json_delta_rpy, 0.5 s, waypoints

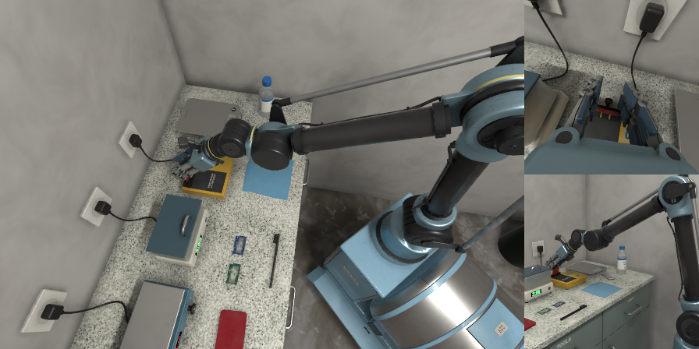R 822 558 102, 46 58 -67, 75 -66 -6, 40. Camera 333 595 843, 38 -28 -88, -57 -82 1

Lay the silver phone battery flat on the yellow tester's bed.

{"arm": {"position": {"x": -25.0, "y": -55.6, "z": 24.4}, "rotation": {"roll": 0.6, "pitch": -1.2, "yaw": -1.7}, "grip": 0.50}}
